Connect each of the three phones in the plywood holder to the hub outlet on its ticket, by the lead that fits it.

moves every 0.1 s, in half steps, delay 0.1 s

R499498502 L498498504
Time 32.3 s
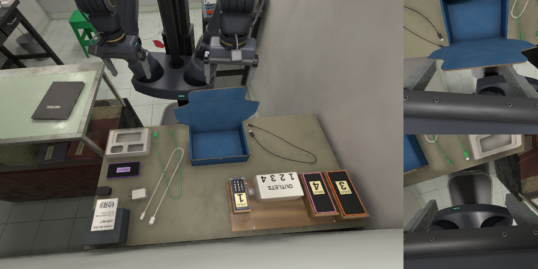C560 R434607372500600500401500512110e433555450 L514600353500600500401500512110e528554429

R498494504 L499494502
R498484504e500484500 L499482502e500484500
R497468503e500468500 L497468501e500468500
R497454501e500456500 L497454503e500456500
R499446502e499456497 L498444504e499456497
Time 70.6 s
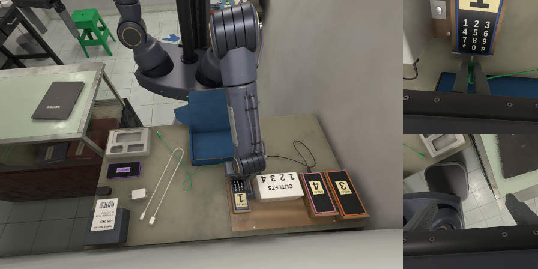C560 R386578388500600500403500525110e432522451 L525674307499598519400500493008e512555343

hold
hold
L500498500
L501496496
L502498494
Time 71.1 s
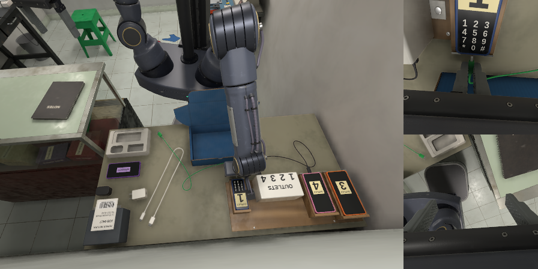C560 R386578388500600500403500525110e432522451 L525674307499598519400500493008e512555343

L502498494
L500498494
L500498492498500499500
L501498490
L500498485496500501500
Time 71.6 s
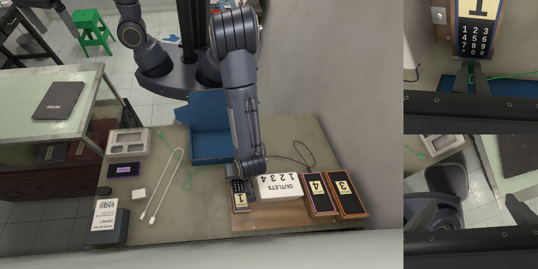C560 R386578388500600500403500525110e432522451 L525674305499598519400500493008e512556342

L502498482
L502498480494500500500
L503498478
L502498473492500500500e492506498
hold
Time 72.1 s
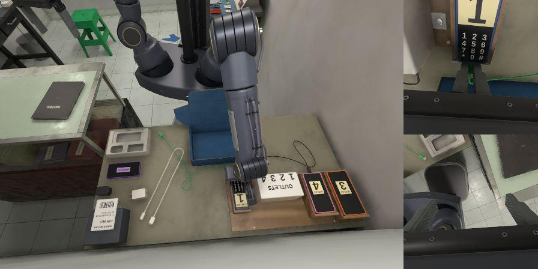C560 R386578388500600500403500525110e432522451 L525674303498598519400500493008e513557341

hold
hold
L503498490496500499500
L501498504498500499500
L500498508500500500500
L500498508
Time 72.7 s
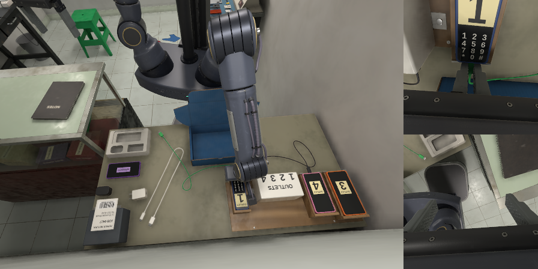C560 R386578388500600500403500525110e432522451 L525674303498598519400500493008e512557341

hold
hold
L501498504500500500511
hold
hold
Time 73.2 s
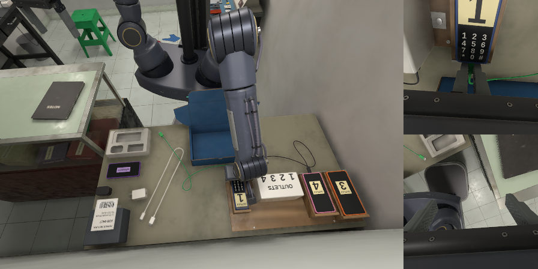C560 R386578388500600500403500525110e432522451 L525674303498598519400500493008e512556342

hold
hold
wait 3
L499498504
hold
hold
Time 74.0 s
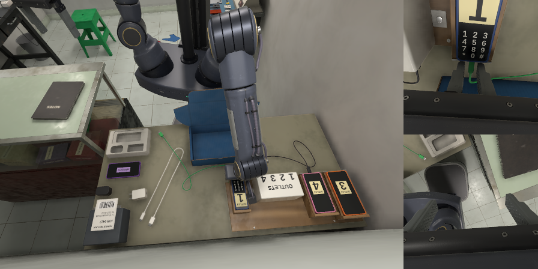C560 R386578388500600500403500525110e432522451 L525674304498598519400500493019e512556342

hold
L497474501500506500500
L492448504500514500500
L479432508496532499500
L462436515496550499509
